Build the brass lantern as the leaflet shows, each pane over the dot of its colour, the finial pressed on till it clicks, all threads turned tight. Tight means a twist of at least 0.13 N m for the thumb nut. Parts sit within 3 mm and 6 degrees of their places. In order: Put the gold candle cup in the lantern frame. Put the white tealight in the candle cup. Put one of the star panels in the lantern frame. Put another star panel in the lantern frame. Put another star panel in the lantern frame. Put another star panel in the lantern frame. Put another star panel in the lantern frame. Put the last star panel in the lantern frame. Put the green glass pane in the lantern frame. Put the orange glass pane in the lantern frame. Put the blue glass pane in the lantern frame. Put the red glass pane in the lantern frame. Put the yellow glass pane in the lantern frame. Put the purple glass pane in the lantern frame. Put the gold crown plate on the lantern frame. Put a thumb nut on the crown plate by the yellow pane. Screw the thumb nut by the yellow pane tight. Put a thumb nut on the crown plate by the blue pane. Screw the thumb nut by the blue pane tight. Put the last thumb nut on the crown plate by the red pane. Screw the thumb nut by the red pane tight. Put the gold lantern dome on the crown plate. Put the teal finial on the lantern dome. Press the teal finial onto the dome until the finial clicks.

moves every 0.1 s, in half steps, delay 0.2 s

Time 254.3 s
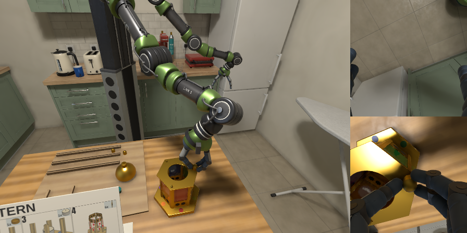C533 R519615348500600500600500501012t500484645i512512646m488514646e480544414 L599632575500600500405500531126t500575645i512426647m488426647e533548571

R496496502498346500500i500503500m500503500
R496496500498346500500t500499500i500503500
R496498500498346500500i500503501
R498498498498344500500t500503500i500498501m500497500
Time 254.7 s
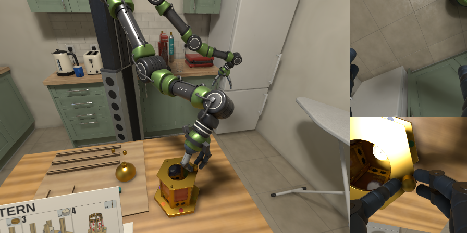C533 R519615348501600501570499571019t500481645i512516646m488517646e471556426 L599632576500600500405500531126t500575645i512426647m488426647e533548571

R498498500496344500500t500504501m500496501
R500496498496352498500t500504500i500496500
R498496498496394498500t500499500i500495500m500496500
R500496498496450498500t500503499i500499500m500499500
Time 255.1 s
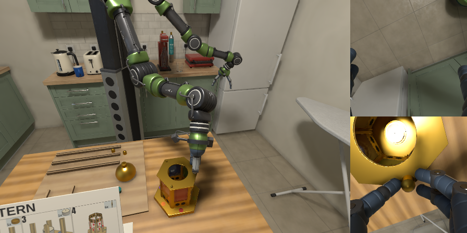C533 R519615348500600502492498600016t500483646i512515647m488515647e462563433 L599632575500600500405500531126t500575645i512426647m488426647e534548571

R498498500498526500500t500507498i500497499m500497499
R496498502500586500500t500512496i500494497m500493497
R496498502500628500500t500507497i500496498m500495497
R494498502498646500500t500508497i500496499m500495498
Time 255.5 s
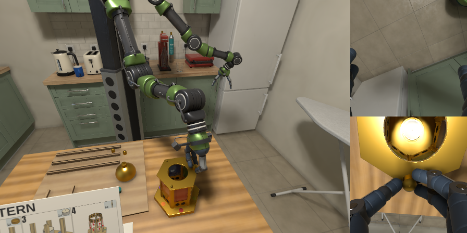C533 R519615348500600500464500593012t500484645i512513646m488514647e460564433 L599632575500600500405500531126t500575645i512426647m488426647e534548571

R494496504498654502500t500509497i500496499
R494496504498654502500t500510496i500495498m500495498
R494496504498656502500t500511496i500494498m500493498
R496496504498656502500t500512495i500494497m500493497
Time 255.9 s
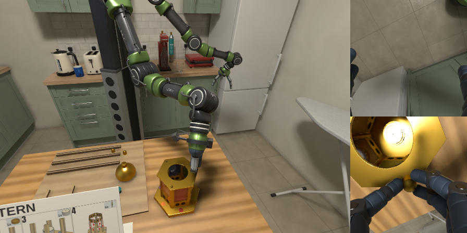C533 R519615348501600501534499594009t500486645i512511646m488512646e467560429 L599632575500600500405500531126t500575645i512426647m488426647e534548571

R496496504500656504500
R496496506500648504500t500509497i500495498m500495498
R494494506502610504500t500503499i500498500m500498500
R496494504500566504500t500499500i500501500m500501500
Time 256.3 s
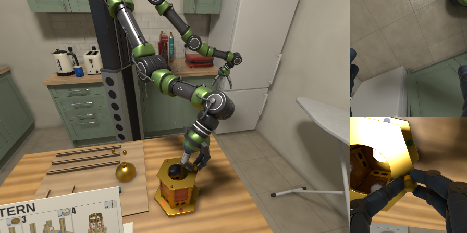C533 R519615348502600500593498537008t500486645i512511645m488511645e477549419 L599632575500600500405500531126t500575645i512426647m488426647e533548571

Rt500498500i500502500m500502500
R496496504t500497500i500503500m500503500
Rt500497500i500504500m500504500
hold
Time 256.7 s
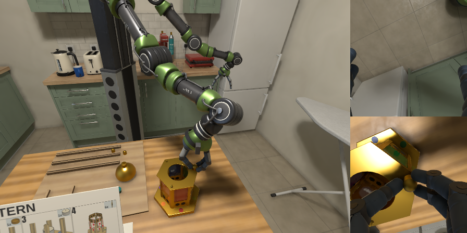C533 R519615348500600500599500490012t500484645i512512646m488513646e481540412 L599632575500600500405500531126t500575645i512426647m488426647e533548571

hold
Ri500502500
R498498500500476498500t500499500i500502500m500502500
R498498500502430498500i500503501
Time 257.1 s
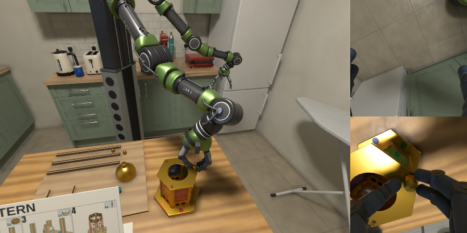C533 R518615349500600500599500489018t500482645i512516646m488517646e481540412 L599632576500600500405500531126t500575645i512426647m488426647e533548571

R498500500502386498500m500502501
R496498502500358500500
R496498502498348502500t500499500
R496496502498344502500
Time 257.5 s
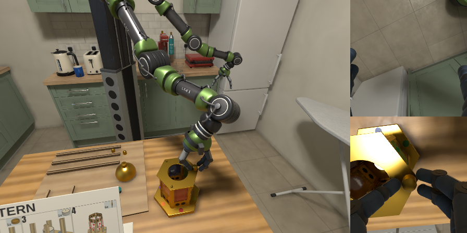C533 R519615348501600501593498536021t500481645i512518646m488519647e477548419 L599632575500600500405500531126t500575645i512426647m488426647e533548571

R496498500498344502500
R498498500498344500500
R498498498498346500500t500504500i500495500m500494500
R498498500498346498500
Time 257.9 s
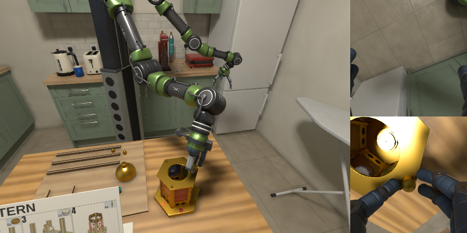C533 R519615348500600502534498594022t500480645i512519646m488519647e468559429 L599632576500600500405500531126t500575645i512426647m488426647e534548571

R498496498496372498500t500504500i500495500m500494500
R498496498496418498500t500499500i500495500m500495500
R498498498496486498500t500503499i500499499m500498499
R498498502498558500500t500507497i500496498m500496497
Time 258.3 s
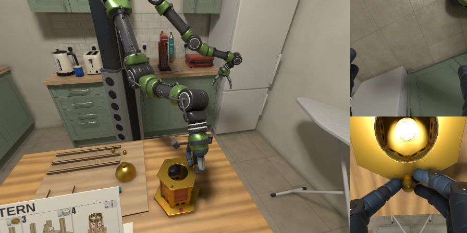C533 R519615348499600501463499593014t500483645i512513647m488513647e460564433 L599632575500600500405500531126t500575645i512426647m488426647e534548571

R496498502500610500500
R496498502500640500500t500504499i500499500m500497499
R496498500498650500500t500506498i500498499m500496499
R496496502498654502500t500507498i500497499m500495499
